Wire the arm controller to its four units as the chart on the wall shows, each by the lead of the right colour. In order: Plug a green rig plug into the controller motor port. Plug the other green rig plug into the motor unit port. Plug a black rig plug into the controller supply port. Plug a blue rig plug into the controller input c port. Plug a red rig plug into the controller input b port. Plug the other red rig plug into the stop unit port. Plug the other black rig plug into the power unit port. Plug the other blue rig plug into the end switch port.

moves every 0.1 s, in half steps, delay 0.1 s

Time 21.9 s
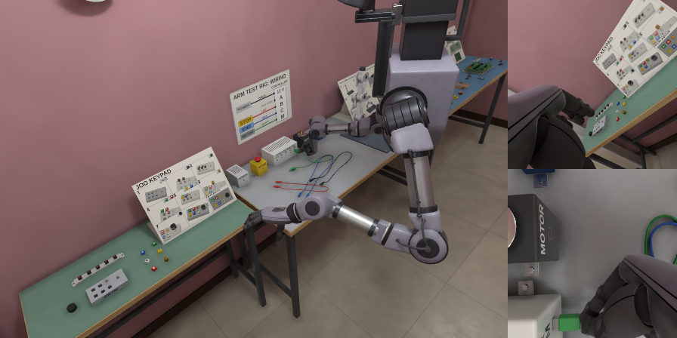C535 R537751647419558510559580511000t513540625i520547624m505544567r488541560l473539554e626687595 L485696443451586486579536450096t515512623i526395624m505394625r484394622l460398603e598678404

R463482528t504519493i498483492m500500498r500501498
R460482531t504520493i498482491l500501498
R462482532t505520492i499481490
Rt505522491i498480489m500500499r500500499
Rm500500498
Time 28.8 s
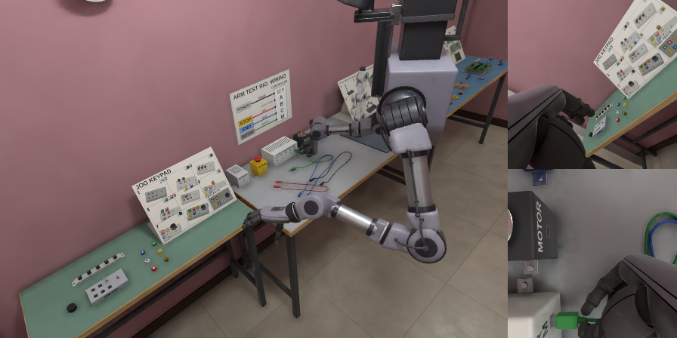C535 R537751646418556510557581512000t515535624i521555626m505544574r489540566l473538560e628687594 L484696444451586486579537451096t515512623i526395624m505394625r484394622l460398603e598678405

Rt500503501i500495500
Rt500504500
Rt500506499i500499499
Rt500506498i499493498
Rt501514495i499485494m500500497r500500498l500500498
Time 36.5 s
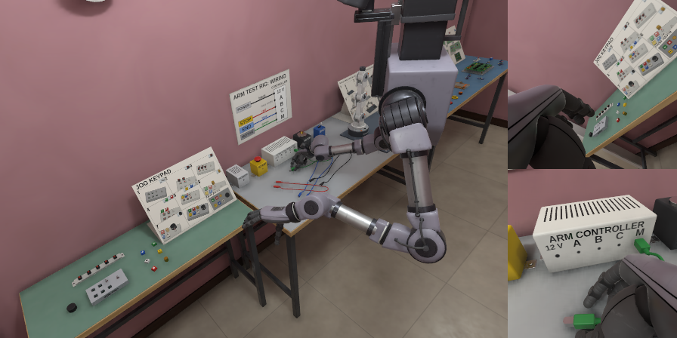C535 R525758619446580473478517596015t515526624i522568625m505544574r489540566l473537560e625693571 L484696444451586486579537451096t515512623i526395624m505394625r484394622l460398603e598678405

hold
Rt500502500i500499500
Rt500505500i500496500
hold
Rt500505500i500496500
Rt500504500i500495500
Rt500504500
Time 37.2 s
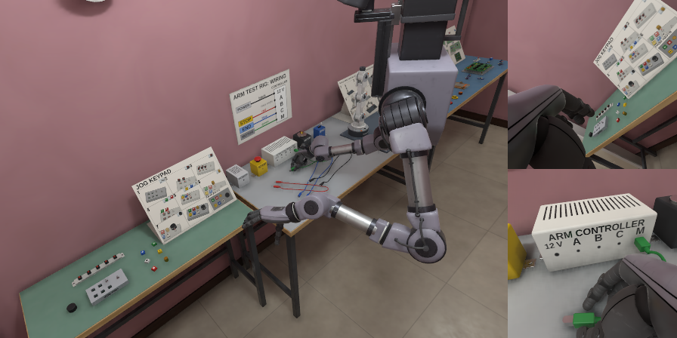C535 R525758619446580473478517596008t515531624i522564625m505544574r489540566l473537560e625693571 L484696444451586486579537451096t515512623i526395624m505394625r484394622l460398603e598678405

Rt500504500i500495500
Rt500504500i500495500
Rt500504500i500495500
Rt500503499i500497499
Rt501507497i500494497m500500498r500500498l500500498
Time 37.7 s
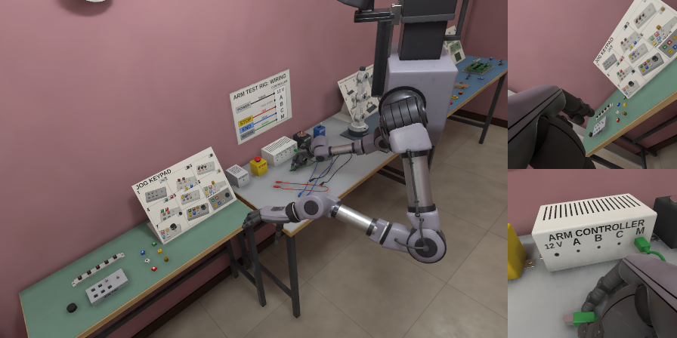C535 R525758620446580473478517596002t515534625i521559626m505544574r489540566l473537560e625693571 L484696444451586486579537451096t515512623i526395624m505394625r484394622l460398603e598678405

Rt501511496i499490495m500500497r500500497
Ri499489496m500500497l500500497
Rm500500497r500500497
Rt502510497m500500497r500500497l500500498
Rt503510497m500500497l500500498
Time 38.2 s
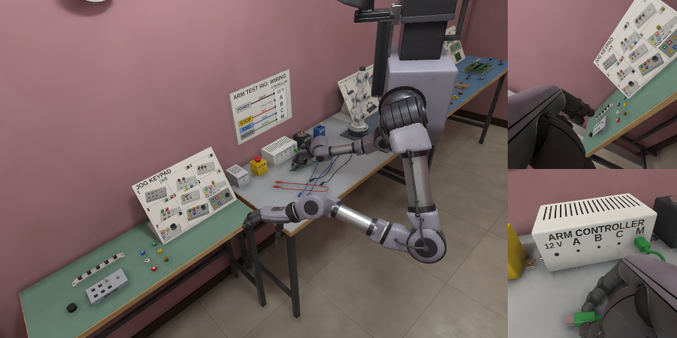C535 R525758619446580473478517596000t514536624i521558625m505544570r489540562l473537557e625693571 L484696444451586486579537451096t515512623i526395624m505394625r484394622l460398603e598678405

Rm500500497r500500497l500500498
Rt503513496i499488495m500500497l500500498
R500496500t503514495i499487494m500500497r500501497l500501498
R500490500t503515495i499486494m500500497l500501498
R500482500494504497500m500500497r500501498l500501498
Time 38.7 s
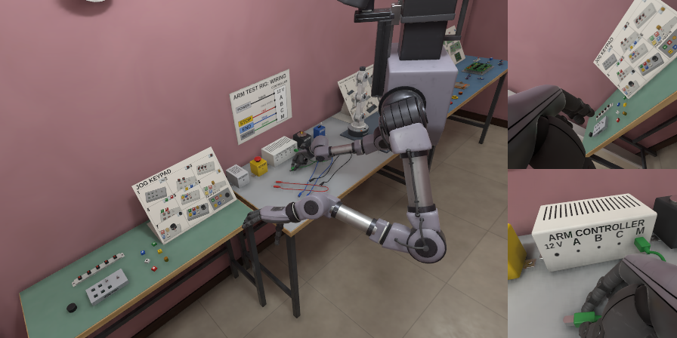C535 R524758619446580473478517596000t514536624i521557625m505544566r488541558l473538553e625693571 L484696444451586486579537451096t515512623i526395624m505394625r484394622l460398603e598678405

R500474500489510494500m500501498r500501499
R499460501485516492500
R500450503479522492500m500501499r500501499l500501499
R505446506472526490500
R514450512467530487500
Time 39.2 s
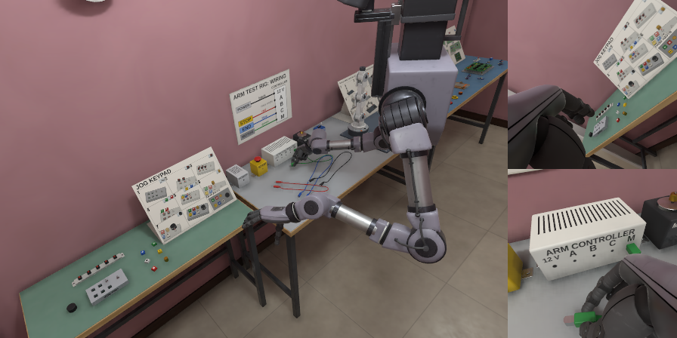C535 R525748620446579470493531595000t514536624i521557625m505545563r488542556l473539551e625693573 L484696444451586486579537451096t515512623i526395624m505394625r484394622l460398603e598678404

R529470523464532487500
R540490532462534491500
R549500539459536494500
R550502541459536497500
R550500541460536498500
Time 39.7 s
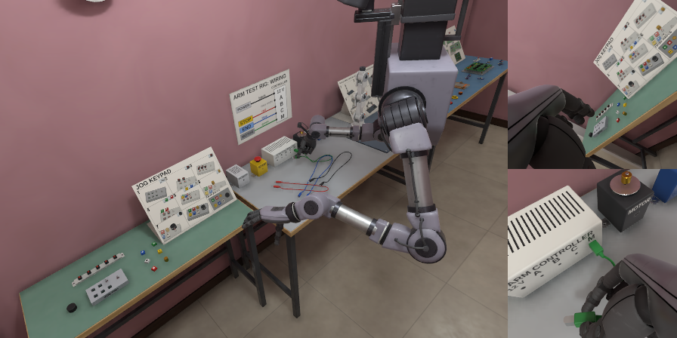C535 R534742627441571461524561575000t514536624i521557625m505545563r488542556l472539551e631689590 L484696444451586486579537450096t515512623i526395624m505394625r484394622l460398603e598678404

R552502539460536501500
R552502539462534505500
R552504539461534508500t505515495r500501500l500501500
R552504539461536511500
R551504538463536512500
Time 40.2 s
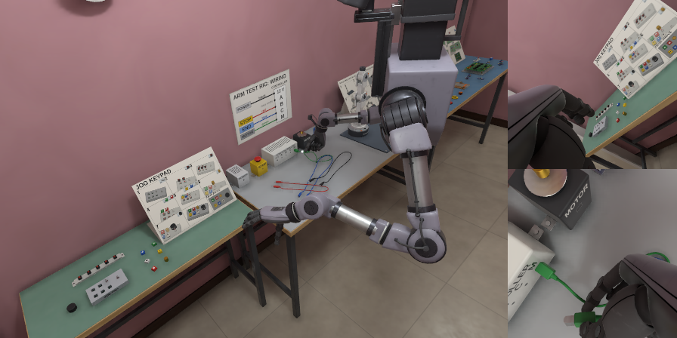C535 R547743637425554460540584537000t514536624i521557625m505545562r488543556l472540551e646675610 L484696444451586486579537451096t515512623i526395624m505394625r484394622l460398603e598678404

R552504536462534515500
R552504536462536518500
R552506536467536520500
R549510533468536521500
R544516530471534524500
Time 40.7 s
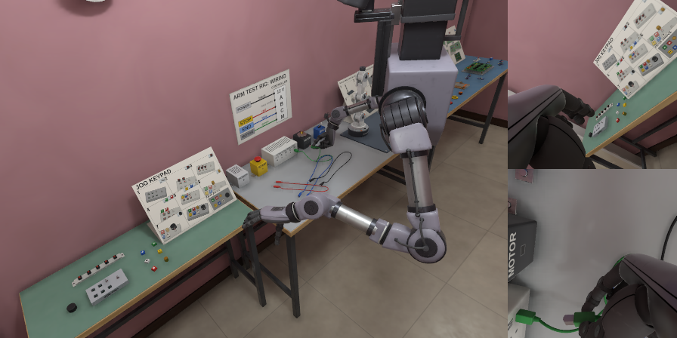C535 R560743647408529474531595495000t515536624i521557625m505545562r488543556l472540551e656660622 L484696444451586486579537451096t515512623i526395624m505394625r484394622l460398603e598678404

R540518529475532523500
R531518523479528519500
R523516517484522518500
R516512512488516514500
R512508508492510510500
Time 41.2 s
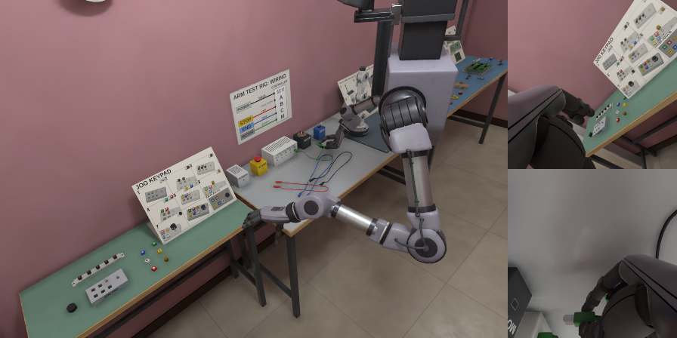C535 R568747654400508496509595470000t515536624i521557625m505545562r488543556l472540551e655660622 L484696444451586486579537451096t515512623i526395624m505394625r484394622l460398603e598678404

R507504505496506504500
R501502501499502501500
hold
hold
hold
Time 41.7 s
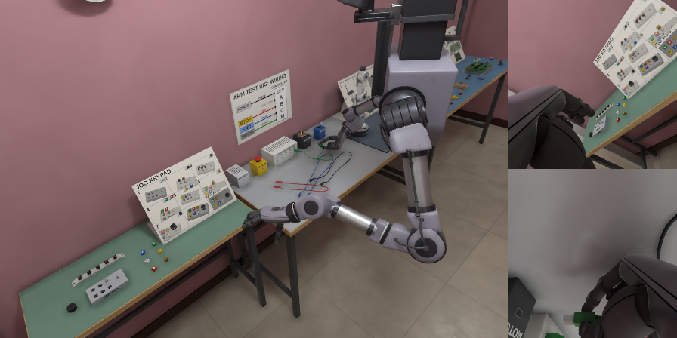C535 R569747655400504499504594467000t515536624i521557625m505545562r488543556l472540551e655661621 L484696444451586486579537451096t515512623i526395624m505394625r484394622l460398603e598678405

hold
hold
hold
R501500499
R505500493 B502498500
R509500489 B506496500
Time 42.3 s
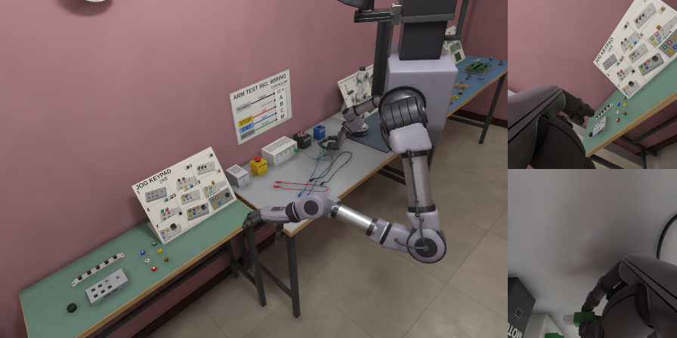C535 R569747654400505499505594467000t515536624i521557625m505545562r488543556l472540551e655660622 L484696444451586486579537451096t515512623i526395624m505394625r484394622l460398603e598678405

R512498486 B509494500
R511498485 B510493499
R512500484 B509493499
R512500486 B507494500
R508500490 B505496500
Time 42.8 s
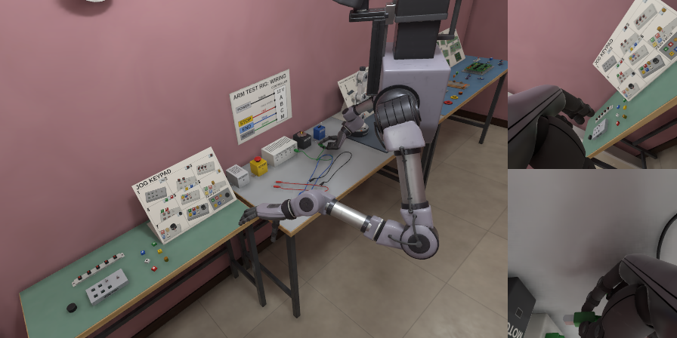C535 R569747655400505499505594467000t515536624i521557625m505545562r488543556l472540551e656658625 L480696448451586486579537450096t515512623i526395624m505394625r484394622l460398603e595678408

R503500494
hold
hold
hold
hold
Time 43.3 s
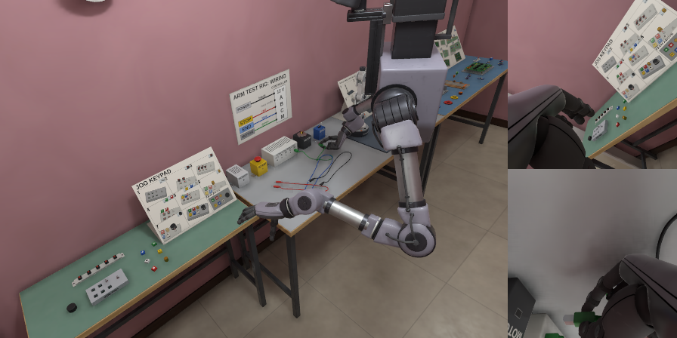C535 R569747655400505499505594467000t515536624i521557625m505545562r488543556l472540551e656658626 L480696449451586486579536450096t515512623i526395624m505394625r484394622l460398603e594678410

hold
hold
hold
hold
hold
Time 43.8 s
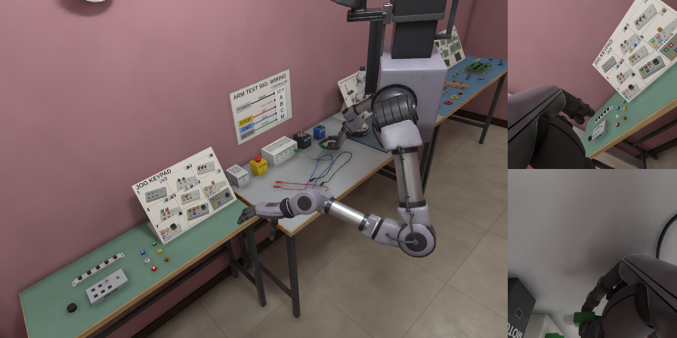C535 R569747655400505499505594467000t515536624i521557625m505545562r488543556l472540551e656658626 L480696449451586486579537450096t515512623i526395624m505394625r484394622l460398603e594678410

R485504513497498500500
R470510530497496500500
R457514542497496500500
R457514545496496501500
R466512537494496500500
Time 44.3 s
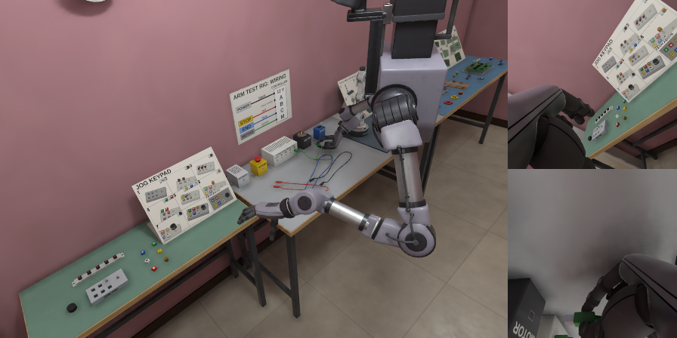C535 R564749660400504497505594465000t515536624i521557625m505545562r488543556l472540551e648663626 L480696449451586486579536450096t515512623i526395624m505394625r484394622l460398603e594678410

R472510528
R482506519499498499500
R488502514
R490498512
R491498511
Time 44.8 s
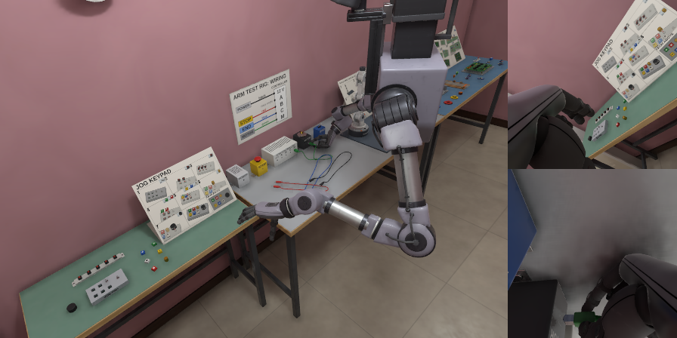C535 R557751667400505494507593463000t515536624i521557625m505545562r488543556l472540551e634668626 L480696449451586486579537450096t515512623i526395624m505394625r484394622l460398603e594678410

R494500505
hold
hold
R500498497
R503498492
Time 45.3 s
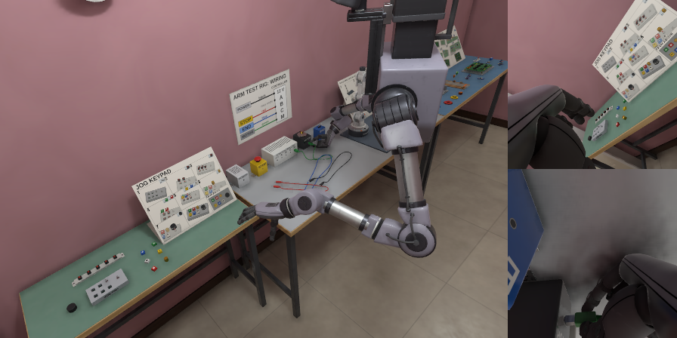C535 R556751668400505494507593463000t514536624i521558625m505545562r488543556l472540551e633669626 L480696449451586486579536450096t515512623i526395624m505394625r484394622l460398603e594678410

R502500496
R497500503
R493498507
R494498508
hold
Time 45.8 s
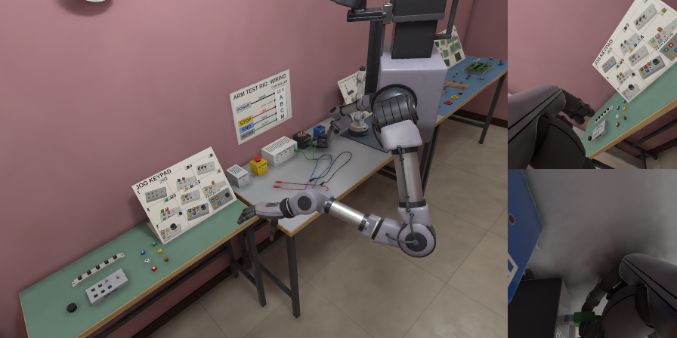C535 R556751668400505494507593463000t515536624i521558625m505545562r488543556l472540551e633669626 L480696449451586486579537450096t515512623i526395624m505394625r484394622l460398603e594678410

hold
hold
R496498504t505526489i498475488m500500501r500499501
R493498507t507538479i497464477
R490496509t508541476i497461474
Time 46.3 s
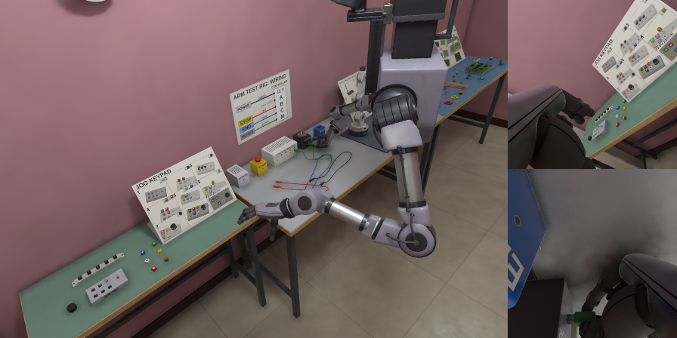C535 R556751668400505494507593463000t514537624i521558625m505545563r488543556l472540551e633669626 L480696449451586486579536450096t515512623i526395624m505394625r484394622l460398603e594678410

R487494509i497460473
R488494511t510538477r500501499
R488494511t510535479i497458471m500500499
R488492508i497456470
hold
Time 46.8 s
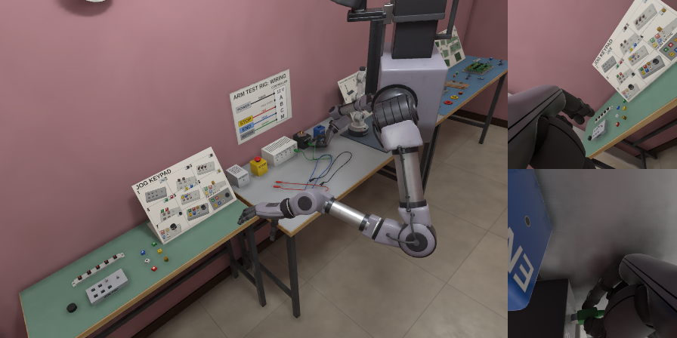C535 R555751669400505494507592462000t512543622i522561625m505545563r488543556l472540551e630669627 L480696449451586486579536450096t515512623i526395624m505394625r484394622l460398603e594678410

hold
Rt511532481i497455470
Rt511530483i497459475
R490492507t510524488i497464480
R490490507t509521490i497467483
Rt509518492i498470485
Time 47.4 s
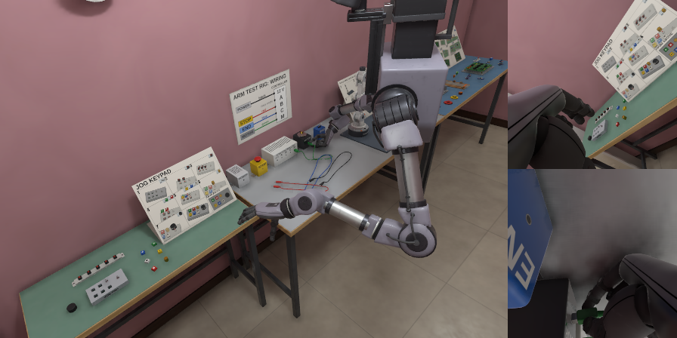C535 R555751669400506494507592462000t513541622i522561625m505545562r488543556l472540551e630669627 L480696449451586486579536450096t515512623i526395624m505394625r484394622l460398603e594678410

Rt509517493i498472487
R496496504t508517493i498474488
R499500501500500500500t505513495i498480492
R499500501t501505498i499494498
R499500501t499501499i500501500
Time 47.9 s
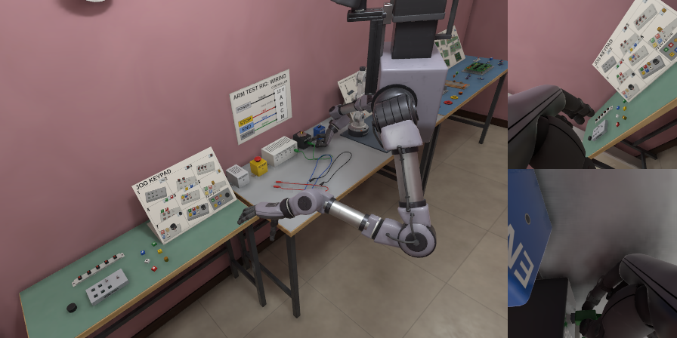C535 R555751669400506494508592462000t515538623i522559625m505545562r488543556l472540551e631669627 L480696449451586486579536450096t515512623i526395624m505394625r484394622l460398603e594678410

Ri500502500
Rt500501500
Rt501500500i500501500
Rt501498500i500503500
Rt501497500i500503500
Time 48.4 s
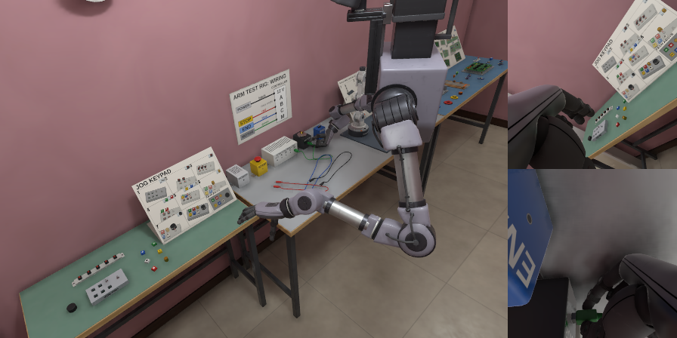C535 R555751669400505494507592462002t514537623i522563626m505545562r488543556l472540551e631669627 L480696449451586486579537450096t515512623i526395624m505394625r484394622l460398603e594678410

hold
Rt500496500m500499503r500499503l500499502
R501500499501500499500t500495501i500499500m500498507r500498506l500499504
R504502496506500495500i500498500m500499508r500497507l500499504
R508502490509500489500t501497501m500499507r500498506l500499505
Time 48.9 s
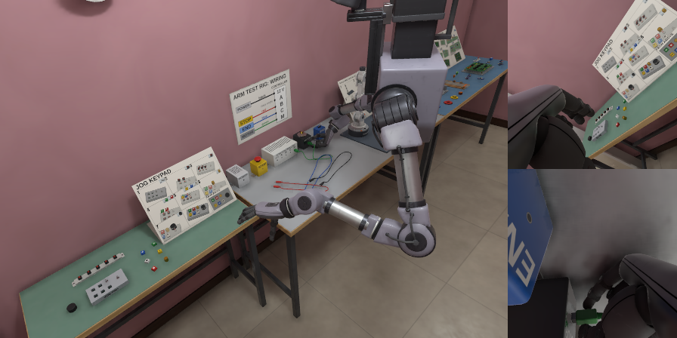C535 R555751669400507494509593464008t514531624i522564626m505543569r489541561l473539554e633668626 L480696449451586486579537450096t515512623i526395624m505394625r484394622l460398603e594678410

R511500485515500484500m500500505r500499504l500499504
R512500481521498478500r500500503l500499504
R511500482524498476500t500499500l500499502
R503498486525498474500m500500501
R500496492525500474500
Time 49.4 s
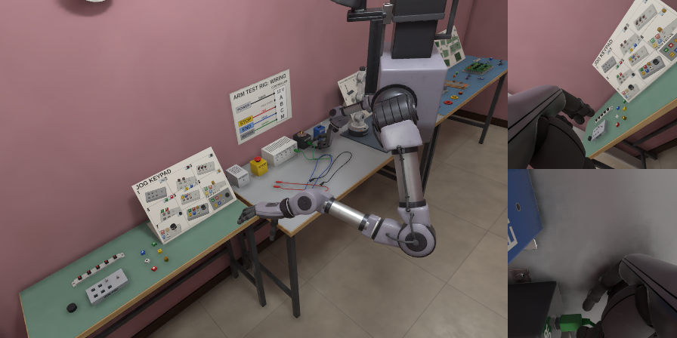C535 R558752665404528496528594482009t515530624i522563626m505543573r489540566l473538559e646666624 L480696449451586486579537450096t515512623i526395624m505394625r484394622l460398603e594678410

R499496496527500476500
R497496497527500476500
R497496497525500474500
R500496497525502474500
R499498499524502478500
